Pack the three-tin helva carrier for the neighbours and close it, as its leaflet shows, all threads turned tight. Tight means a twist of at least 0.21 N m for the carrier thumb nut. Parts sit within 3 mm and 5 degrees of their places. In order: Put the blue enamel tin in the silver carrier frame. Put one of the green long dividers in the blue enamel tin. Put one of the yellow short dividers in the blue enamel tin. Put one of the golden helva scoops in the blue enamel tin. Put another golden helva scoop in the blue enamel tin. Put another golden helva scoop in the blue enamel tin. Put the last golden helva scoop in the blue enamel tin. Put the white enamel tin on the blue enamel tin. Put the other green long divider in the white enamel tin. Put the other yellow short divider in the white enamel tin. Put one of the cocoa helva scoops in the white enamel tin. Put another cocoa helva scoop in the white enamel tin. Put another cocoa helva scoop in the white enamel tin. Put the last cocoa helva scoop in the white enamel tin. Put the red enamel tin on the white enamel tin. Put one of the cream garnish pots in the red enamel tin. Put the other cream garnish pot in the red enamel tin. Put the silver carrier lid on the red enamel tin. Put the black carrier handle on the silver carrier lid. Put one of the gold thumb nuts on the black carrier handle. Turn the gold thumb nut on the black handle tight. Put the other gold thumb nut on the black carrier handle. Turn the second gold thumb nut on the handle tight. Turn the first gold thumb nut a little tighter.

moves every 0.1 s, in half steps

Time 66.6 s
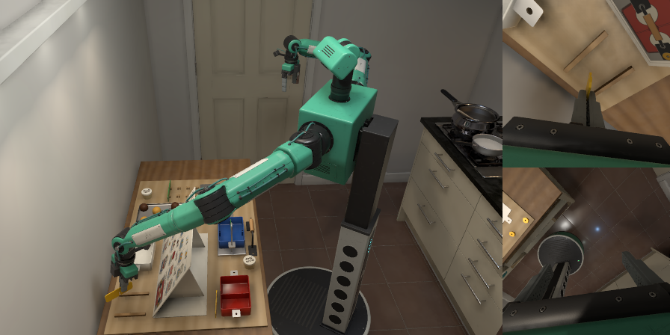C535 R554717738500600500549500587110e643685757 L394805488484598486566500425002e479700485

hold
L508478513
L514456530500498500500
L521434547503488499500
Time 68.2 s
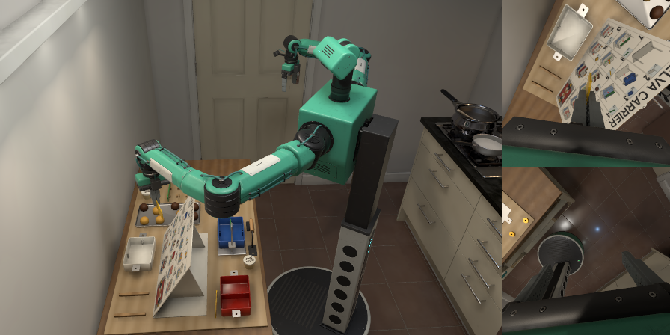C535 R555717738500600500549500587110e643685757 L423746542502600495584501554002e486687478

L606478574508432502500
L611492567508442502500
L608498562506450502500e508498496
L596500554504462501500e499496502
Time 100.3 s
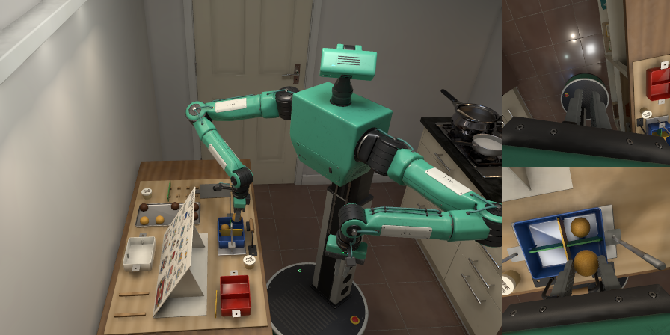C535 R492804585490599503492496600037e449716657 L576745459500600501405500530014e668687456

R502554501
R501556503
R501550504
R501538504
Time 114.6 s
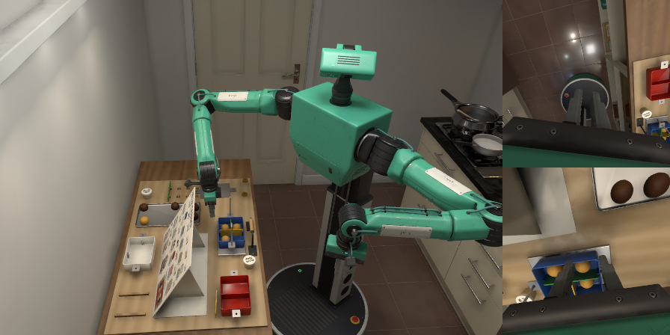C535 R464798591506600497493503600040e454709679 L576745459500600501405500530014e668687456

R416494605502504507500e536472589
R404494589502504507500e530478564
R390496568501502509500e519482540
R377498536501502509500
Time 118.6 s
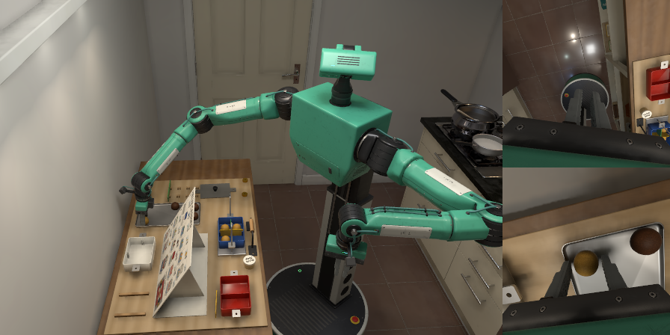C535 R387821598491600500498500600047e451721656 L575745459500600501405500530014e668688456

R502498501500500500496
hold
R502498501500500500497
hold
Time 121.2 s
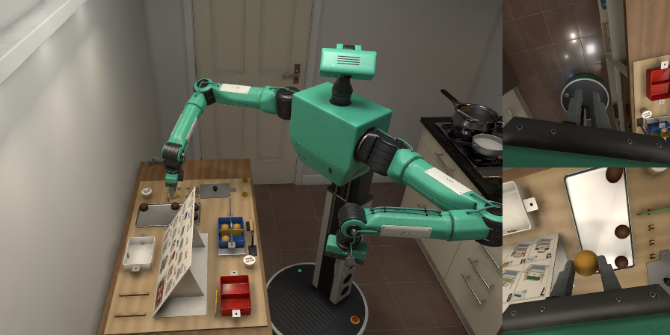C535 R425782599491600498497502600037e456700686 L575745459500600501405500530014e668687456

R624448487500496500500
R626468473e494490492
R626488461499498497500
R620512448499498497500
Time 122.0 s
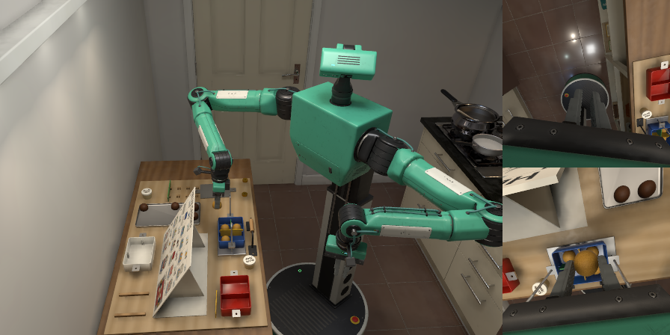C535 R474783580491600497493503600037e450706667 L575745459500600501405500530014e668687456

R597550439498498499500
R584552449
R562552463
R536550480
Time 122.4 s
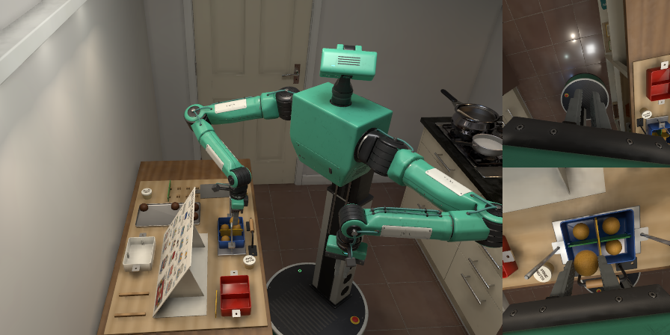C535 R492794569491600496492503600037e449717647 L576745459500600501405500530014e668687456

R515542492
R504524501
hold
hold
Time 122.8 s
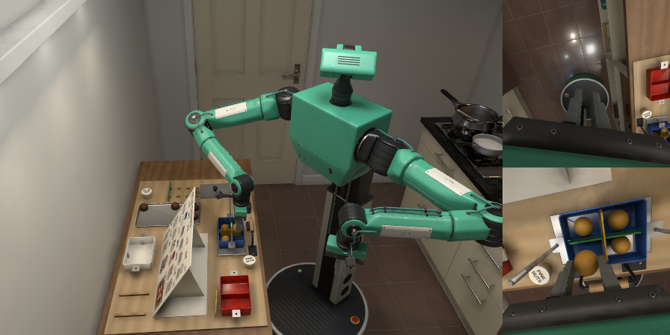C535 R494800567491600496492503600037e450721645 L576745459500600501405500530014e668687456

hold
R499520504
R497542503
R499556504
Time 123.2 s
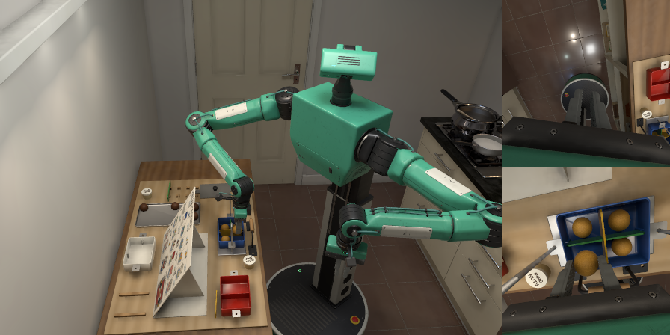C535 R493805568491600496492503600037e450723645 L576745459500600501405500530014e668687456

R500558500
R502552501
R502540501
R501528503
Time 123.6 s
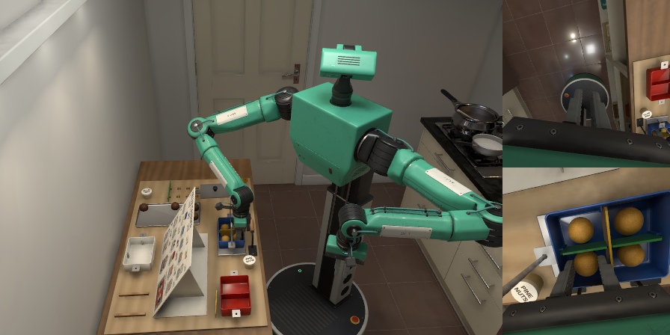C535 R493816567491600496492503600037e452729643 L576745459500600501405500530014e668687456

R501520503
R501510503
R501504503500500500509
hold
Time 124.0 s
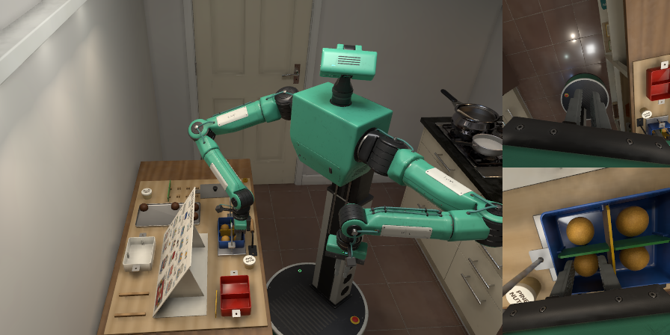C535 R494818567491600496492503600038e453730643 L576745459500600501405500530014e668687456

hold
hold
hold
R499500504500500500510
R499500502500500500503
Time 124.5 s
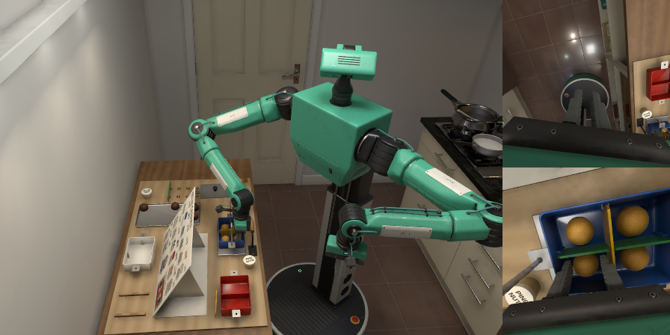C535 R494818567491600496492503600045e453730643 L576745459500600501405500530014e668687456

R499500502
hold
hold
hold
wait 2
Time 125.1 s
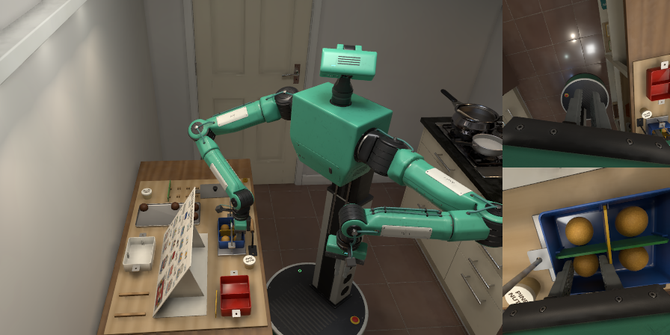C535 R494818567491600496492503600040e453730643 L576745459500600501405500530014e668687456

R499476502
R499448502e489470503
R501430503e486460504
R501432503e488464505
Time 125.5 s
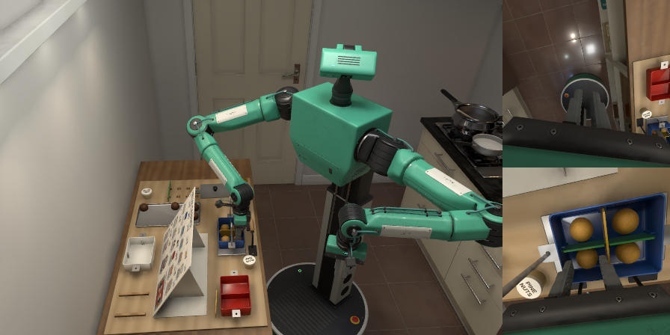C535 R494810567491600496492503600041e451725644 L576745459500600501405500530014e668687456

R501456503e492478504
hold
R499498502
R499498502
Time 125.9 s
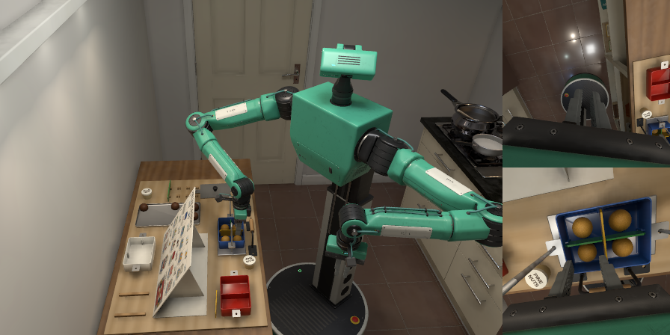C535 R494804567491600496492503600041e450722644 L576745459500600501405500530014e668687456

R499494502
R495476503
R486454504
R469430505498508499500
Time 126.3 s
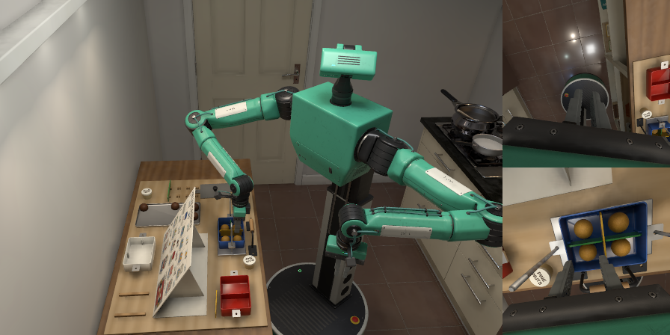C535 R492799567491600496492503600041e450719645 L576745459500600501405500530014e668687456

R453412508500516500500
R438402510501524498500
R430398509501532498500
R425398510501538498500
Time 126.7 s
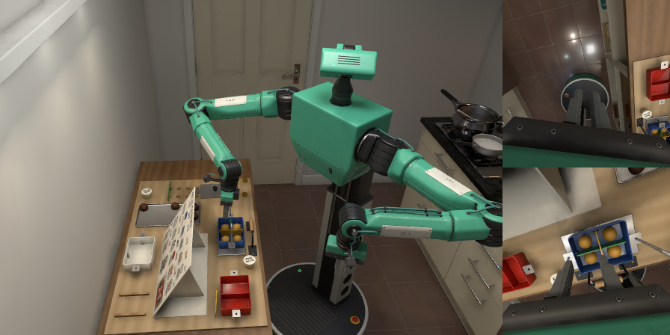C535 R480779568491600497509503600041e448708654 L576745459500600501405500530014e668687456

R425398510501542496500e497446535
R425398510501544496500e498446531
R424396509501546498500e500452525
R422400508501550498500e501456517
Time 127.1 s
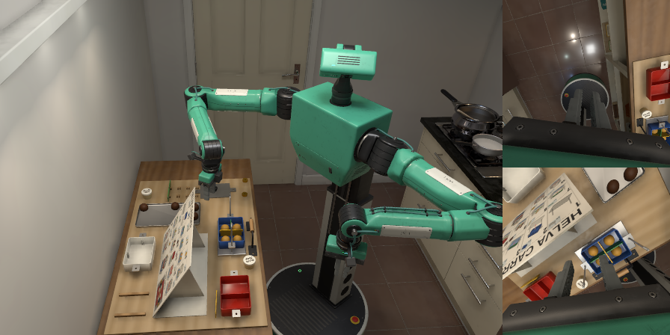C535 R464758570494600500540502592041e448697661 L576745459500600501405500530014e668687456

R417408503499552497500
R406436491499552497500
R398472478499552497500
R403522463499550497500
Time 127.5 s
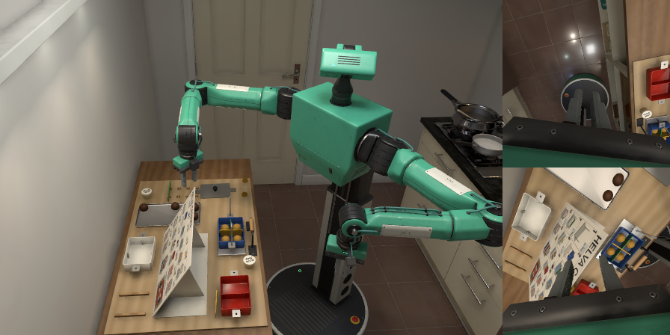C535 R444744568497600501572501569041e447692660 L576745459500600501405500530014e668687456

R414564454498550499500
R426590449498548499500
R434596450498546499500
R436600450497544501500
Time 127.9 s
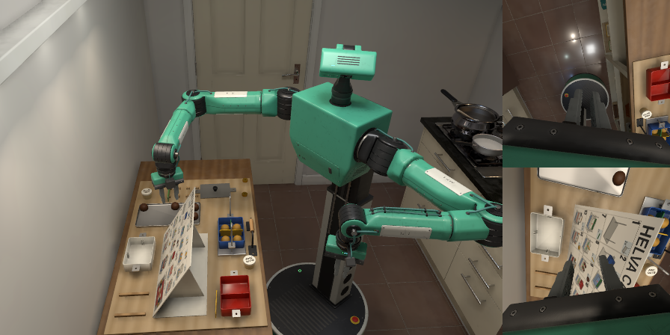C535 R427760557500600501592500540041e446699648 L575745459500600501405500530014e668687456

R438600451497540501500e503542419
R440600451497536501500
R443596454497530501500
R453588464499520502500
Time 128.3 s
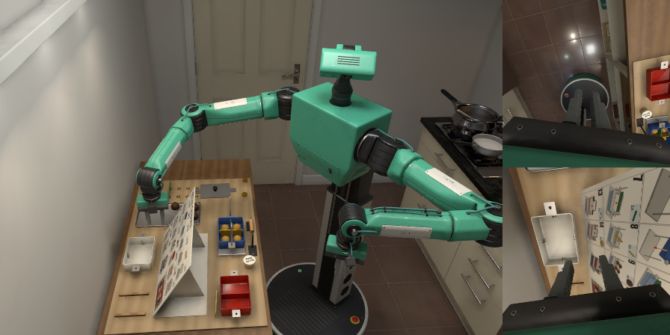C535 R414780547501600500599499513041e448708632 L576745459500600501405500530014e668687456

R463578471499512502500
R476562482
R489546490
R497526497499500504500
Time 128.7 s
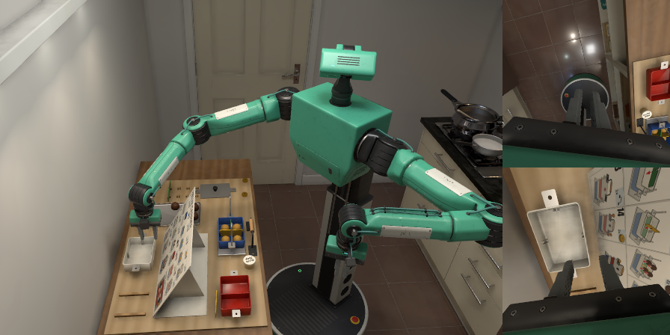C535 R408793542501600500600499507041e451715622 L576745459500600501405500530014e668687456

hold
hold
hold
hold
hold
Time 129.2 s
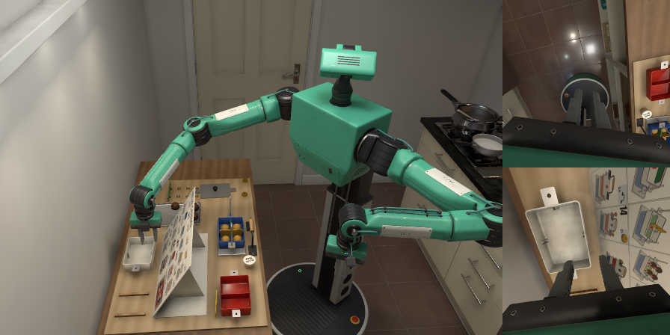C535 R408795541500600500600500507041e451716621 L576745459500600501405500530014e668687456

hold
R501500504
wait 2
R501498503
hold
R501508503500500500477
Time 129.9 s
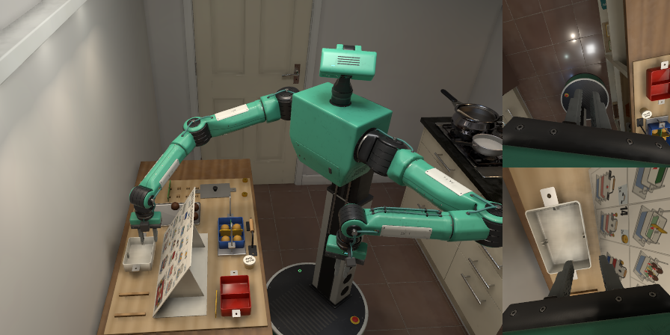C535 R407795542500600500600500507041e451716621 L576745459500600501405500530014e668687456

R503528503
R504550501
R504568501501498498500
R503576503
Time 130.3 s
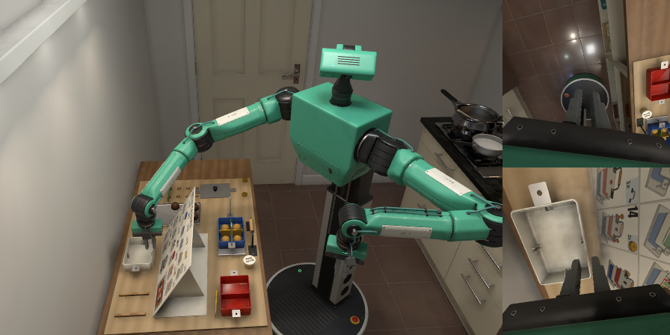C535 R408807541501600500600499508018e453721618 L576745459500600501405500530014e668687456

R503572503
R501558503
R501542503
R501524503
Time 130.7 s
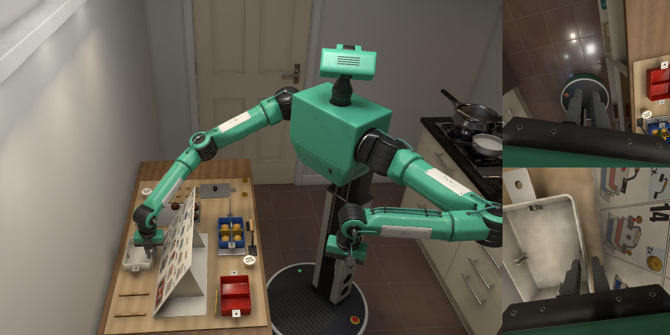C535 R408819541501600500600499508018e458728612 L576745459500600501405500530014e668687456

R503510505
hold
R501498503
hold
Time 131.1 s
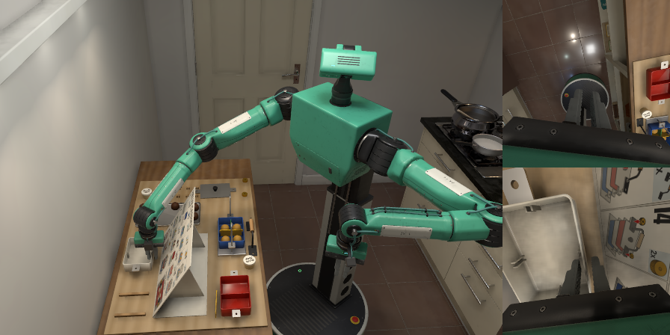C535 R408820541501600500600499508018e458729612 L576745459500600501405500530014e668687456

hold
R501498503500500500482
hold
hold
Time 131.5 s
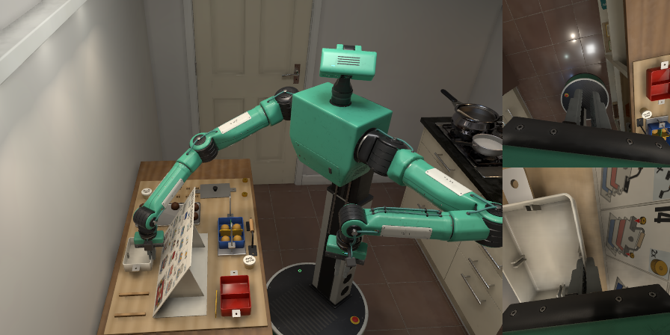C535 R408820541501600500600499508002e458729612 L576745459500600501405500530014e668687456

hold
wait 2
R503472505
R504444506
R507414517
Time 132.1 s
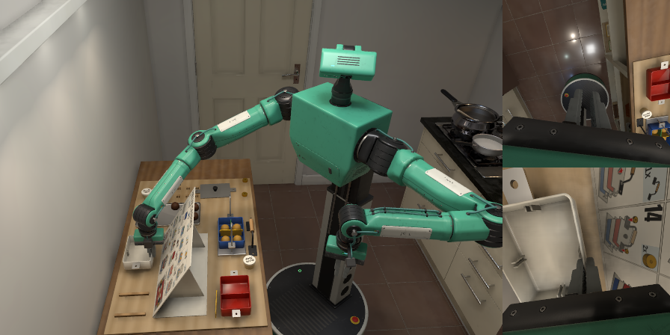C535 R408815541501600500600499508002e456726615 L575745459500600501405500530014e668687456

R518394529
R525380541
R533378548
R535380553
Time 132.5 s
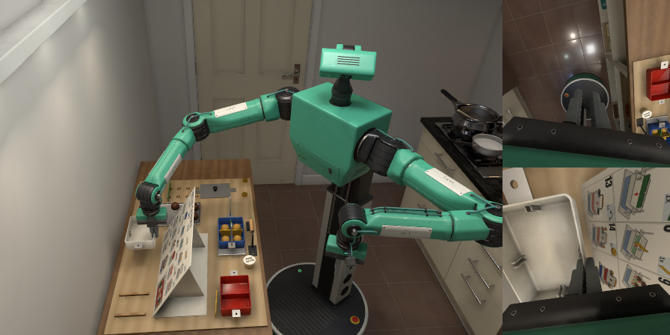C535 R413792549500600500600500508002e449714632 L576745459500600501405500530014e668687456

R537378554
R537378554
R537378554
R537378554
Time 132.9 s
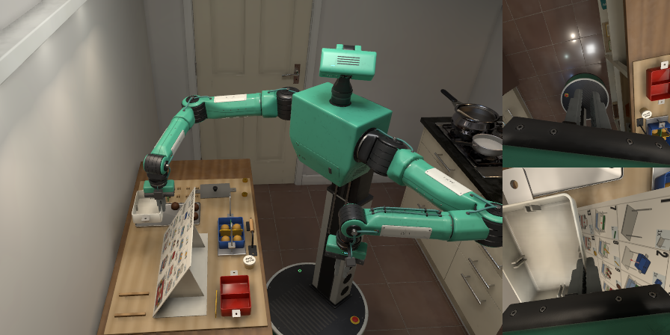C535 R421767560500600500600500508002e447702649 L575745459500600501405500530014e668687456

R542380553e503450558
R555384551e505450556
R569394547500500500500e508460549
R593416538e508468540
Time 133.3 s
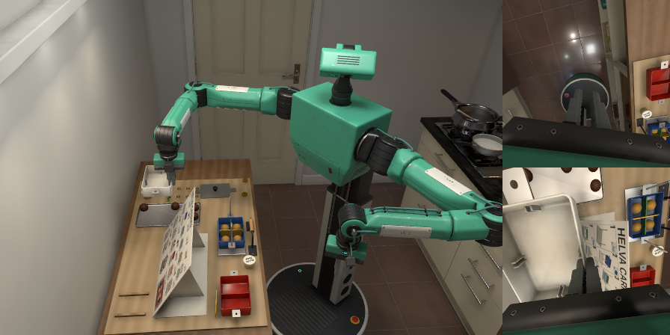C535 R432743570500600500600500508002e448693662 L575745459500600501405500530014e668687456

R612440530
R624470519
R627490509
R612510504
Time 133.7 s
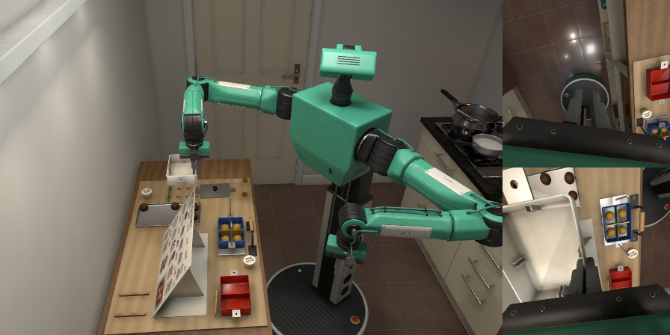C535 R457736574500600500600500508002e449690667 L576745459500600501405500530014e668687456

R589524503
R556534503
R526536504
R508522502
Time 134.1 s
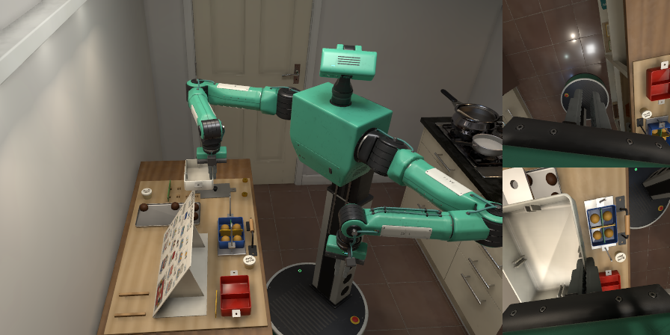C535 R470742575501600500600499508002e448693665 L576745459500600501405500530014e668687456

R503508503
hold
hold
R519514500
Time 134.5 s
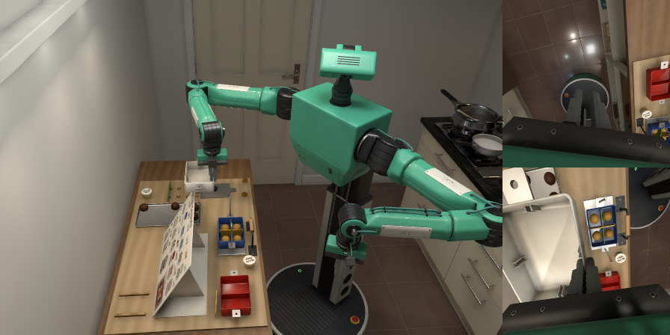C535 R470744575501600500600499508002e448693665 L576745459500600501405500530014e668687456

R540534498e495508482
R564556495 Le492496498
R577568495499500502500
R586576494
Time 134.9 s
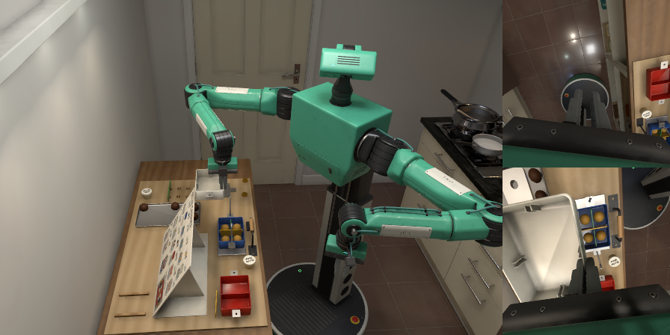C535 R482755574500600500600500508002e447697660 L575745459500600501405500530014e668687456

R586580494
R573580494
R560580496
R538572500
